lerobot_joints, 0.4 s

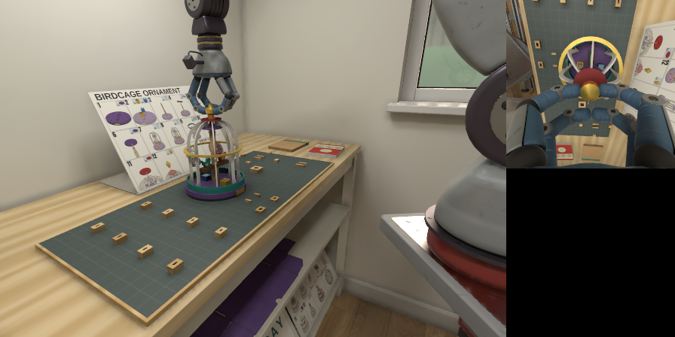R joints 45 28 92 0 60 -14, 702 -408 1008, 0 0 -100, 86 -52 0, 20, tips 19 -18 131, 18 18 131, -18 9 127, -18 -8 127. Torso joints 378. Base. Camera 641 311 1105, -4 -94 -33, -100 5 -2
{"j1.pos": 45.0, "j2.pos": 27.8, "j3.pos": 92.5, "j4.pos": -0.1, "j5.pos": 60.0, "j6.pos": -13.8, "grip.pos": 16, "thumb_x.pos": 18.6, "thumb_y.pos": -18.4, "thumb_z.pos": 130.7, "index_x.pos": 18.4, "index_y.pos": 17.6, "index_z.pos": 130.9, "middle_x.pos": -18.4, "middle_y.pos": 8.7, "middle_z.pos": 126.7, "ring_x.pos": -18.4, "ring_y.pos": -7.8, "ring_z.pos": 126.8, "t1.pos": 378.0, "forward.pos": 0.0, "left.pos": 0.0, "turn_left.pos": 0.0}

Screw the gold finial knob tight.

{"j1.pos": 45.0, "j2.pos": 26.8, "j3.pos": 94.3, "j4.pos": 0.2, "j5.pos": 59.2, "j6.pos": 15.4, "grip.pos": 3, "thumb_x.pos": 18.7, "thumb_y.pos": 4.3, "thumb_z.pos": 116.6, "index_x.pos": 18.4, "index_y.pos": -14.6, "index_z.pos": 107.7, "middle_x.pos": -18.4, "middle_y.pos": -11.3, "middle_z.pos": 112.8, "ring_x.pos": -18.4, "ring_y.pos": 13.1, "ring_z.pos": 112.6, "t1.pos": 378.0, "forward.pos": 0.0, "left.pos": -0.1, "turn_left.pos": 0.0}
